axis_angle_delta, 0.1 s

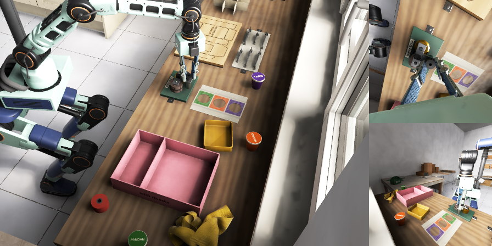R 640 -28 799, 0 0 -100, 92 39 0, 27. Base. Camera 672 -1063 1732, -3 65 -76, 100 6 2

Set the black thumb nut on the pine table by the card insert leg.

position: 0.0 0.0 0.3; rotation: 0.02 0.00 1.00 26.5; gripper: 1.7
base: 0.0 0.0 0.0
